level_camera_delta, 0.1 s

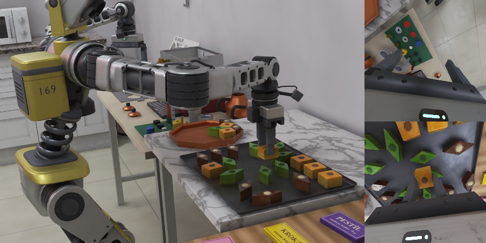R 189 442 1179, 0 100 0, 32 0 -95, 36. L -217 308 1780, 0 100 0, -92 0 40, 110. Base. Camera 528, -2 29 96, 100 7 0

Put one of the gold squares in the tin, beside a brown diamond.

R485500555500500500498 L500499500 B500500500
